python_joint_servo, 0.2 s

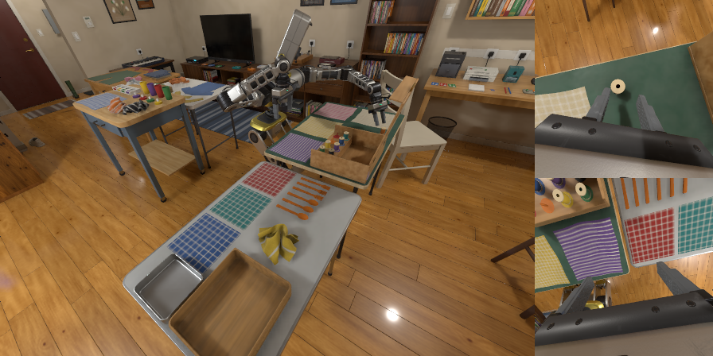R joints 156 77 -117 120 -58 115 -137, 282 -335 282, 0 0 -100, 6 -100 0, 110. L joints 86 47 -91 82 81 -57 14, 608 233 70, 46 -20 -87, -40 -91 0, 46. Torso joints 293. Base. Camera 899 -1179 728, -52 57 -63, 78 63 -7
right.servo_j([2.720, 1.349, -2.045, 2.086, -1.018, 2.011, -2.392])
right.gripper.move(0.110)
left.servo_j([1.507, 0.819, -1.592, 1.438, 1.414, -0.988, 0.244])
left.gripper.move(0.046)
torso.move(0.293)
base.move(0.000, 0.000, 0.000)

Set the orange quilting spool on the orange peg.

right.servo_j([2.722, 1.345, -2.044, 2.081, -1.014, 2.014, -2.392])
left.servo_j([1.477, 0.783, -1.614, 1.344, 1.435, -0.934, 0.188])
torso.move(0.291)
